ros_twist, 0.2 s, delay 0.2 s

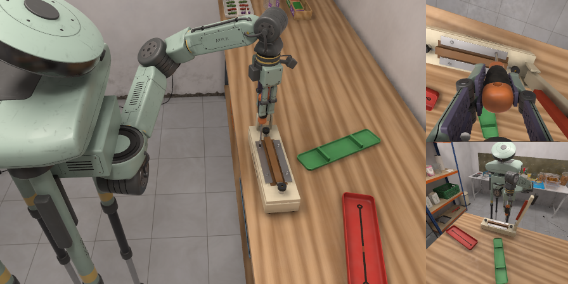R 612 195 234, 0 1 -100, -28 96 1, 31. Base. Camera 438 -662 889, 2 73 -68, 100 -4 -1

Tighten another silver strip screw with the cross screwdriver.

twist: {linear: {x: 0.000, y: 0.000, z: 0.031}, angular: {x: -0.02, y: 0.00, z: 0.63}}
gripper: {position: 0.022}
cmd_vel: {linear: {x: 0.000, y: 0.000}, angular: {z: 0.00}}
